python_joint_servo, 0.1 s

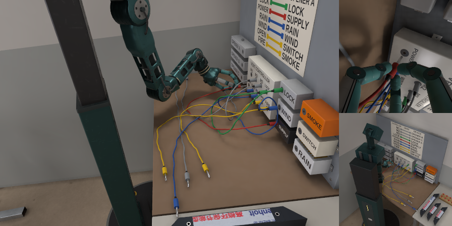R joints -30 7 105 -24 -92 69, 528 64 73, 75 -56 -36, 17 -36 92, 13, tips 0 -16 153, 10 6 151, -14 8 153. Torso joints 677. Base. Camera -55 -872 605, 21 83 -52, 94 -31 -11
arm.servo_j([-0.529, 0.123, 1.825, -0.414, -1.609, 1.200])
arm.gripper.move(0.013)
arm.move_thumb(0.000, -0.016, 0.153)
arm.move_index(0.010, 0.006, 0.151)
arm.move_middle(-0.014, 0.008, 0.153)
torso.move(0.677)
base.move(0.000, 0.000, 0.000)

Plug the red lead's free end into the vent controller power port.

arm.servo_j([-0.524, 0.123, 1.826, -0.410, -1.607, 1.194])
arm.gripper.move(0.000)
arm.move_thumb(0.000, -0.013, 0.151)
arm.move_index(0.011, 0.006, 0.151)
arm.move_middle(-0.010, 0.006, 0.151)
